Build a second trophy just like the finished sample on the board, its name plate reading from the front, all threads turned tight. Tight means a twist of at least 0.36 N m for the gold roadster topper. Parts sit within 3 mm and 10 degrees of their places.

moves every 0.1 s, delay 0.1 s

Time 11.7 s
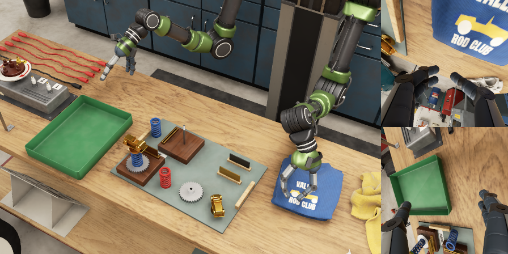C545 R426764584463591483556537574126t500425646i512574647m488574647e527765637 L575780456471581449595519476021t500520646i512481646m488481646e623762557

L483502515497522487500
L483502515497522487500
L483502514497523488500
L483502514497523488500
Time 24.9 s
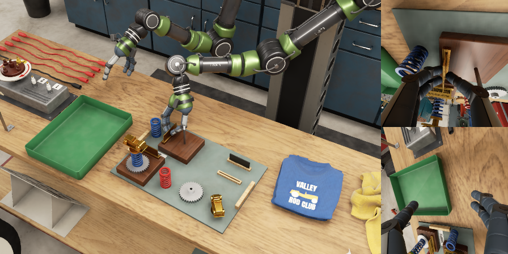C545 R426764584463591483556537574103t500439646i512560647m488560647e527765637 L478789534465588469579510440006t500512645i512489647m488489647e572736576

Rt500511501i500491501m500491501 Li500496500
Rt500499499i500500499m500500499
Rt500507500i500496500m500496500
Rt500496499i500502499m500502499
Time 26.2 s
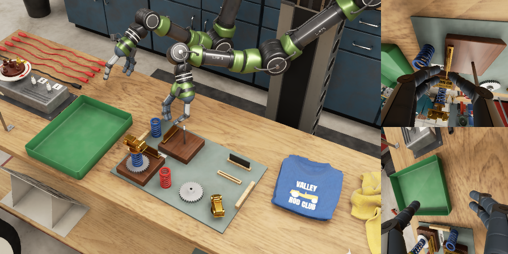C545 R426764584463591483556537574095t500443645i512556647m488556647e527765637 L480779539463588469580512441016t500517646i512484647m488484647e574739578

L500471487502490521500
L503474482504488522500
L506477480505487522500
L510481479507486522500
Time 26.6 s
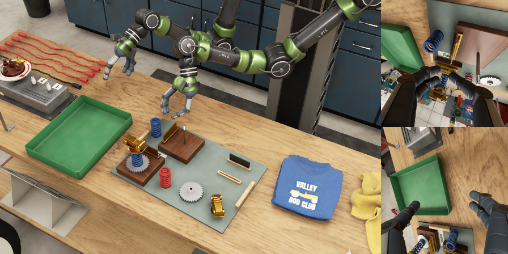C545 R426764584463591483556537574095t500443645i512556647m488556647e527765637 L479769536449579466580529448016t500517646i512484647m488484647e578743577

L512484479508486522500
L514487479509486521500
R505497496 L515489479509485521500
R510490488500499499500 L516490479511485520500
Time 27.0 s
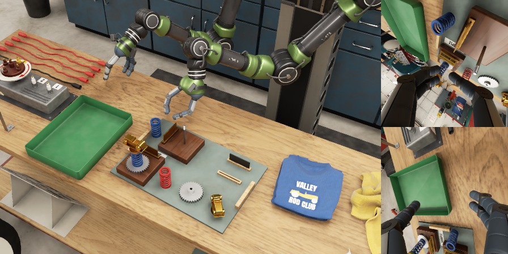C545 R426764584463591483556537574095t500443645i512556647m488556647e527765637 L481764529438569463578551463016t500517646i512484647m488484647e583747574

R518486475500497498500 L518492478512484518500
R527486460500494497500 L519492477514484516500
R535490448499492496500 L520494477515484514500
R540495441498490495500 L521494476516484514500
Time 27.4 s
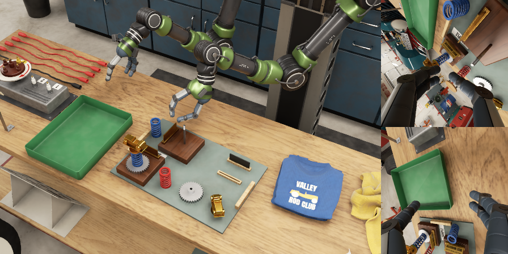C545 R430761577465592482555536576095t500443645i512556647m488556647e526764635 L485761522431560460570569483016t500517646i512484647m488484647e589751571

R542498439498489496500 L522496477516484514500
R543501438498488497500 L523496477516484515500
R543503438498488498500 L523497478516484515500
R543505437498488499500 L523497478516484514500
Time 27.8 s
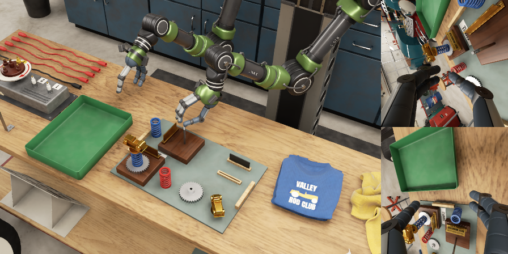C545 R442759559471593477548535581095t500443645i512556647m488556647e526763630 L491759515429557458560580507016t500517646i512484647m488484647e594753567

R543507437498488500500 L524498477517484513500
R543508437499488501500 L524499477518484512500
R543510437500489501500 L525500477518484512500
R543510437502489502500 L525500478518484512500
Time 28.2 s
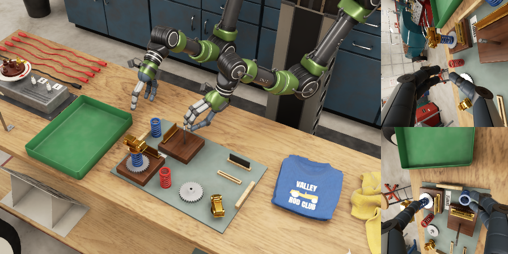C545 R455761539475593472537536586095t500443645i512556647m488556647e528763624 L498758507429554456545584531016t500517646i512484647m488484647e599755564

R543512437503489501500 L525500478518483511500
R543513437505489501500 L525500479518483509500
R543514437507489499500 L525500479519483508500
R542515438509489498500 L525500479519483508500
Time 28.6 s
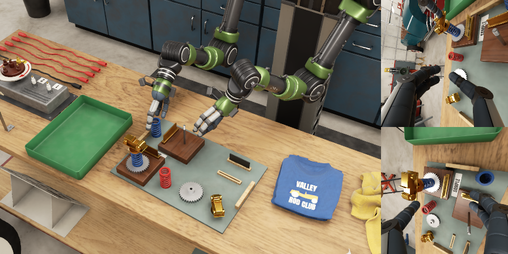C545 R468765519477593473527533590095t500443645i512556647m488556647e530761616 L505758500430555454527580554016t500517646i512484647m488484647e604757560

R542517438512489495500 L526501479519483508500
R541519438513489493500 L526502479518482508500
R541521439514489491500 L526502480518482507500
R540525440515489489500 L525502481518482506500
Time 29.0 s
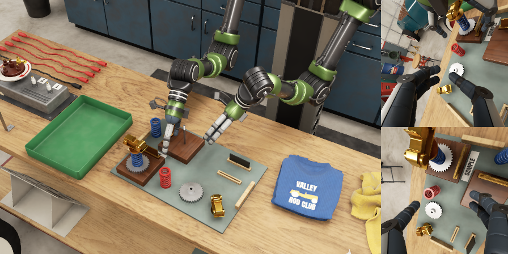C545 R480770500483597481517522596095t500443645i512556647m488556647e529754602 L513758493434559453509569572016t500517646i512484647m488484647e608757557

R538529445514490489500 L525502481519481505500
R534532451511492490500 L525502481519481504500
R528533463508494493500 L525502481518481504500
R520531476505497495500 L525502482518481504500
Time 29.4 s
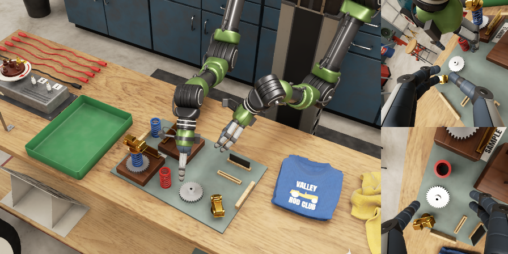C545 R492779482495600496508505600095t500443645i512556647m488556647e527741584 L521759487440565452490553584016t500517646i512484647m488484647e611757554

R512524489502498497500 L525502483517480504500
L525502484517479504500
R503506501 L526503484516479503500
L526503485516479503500
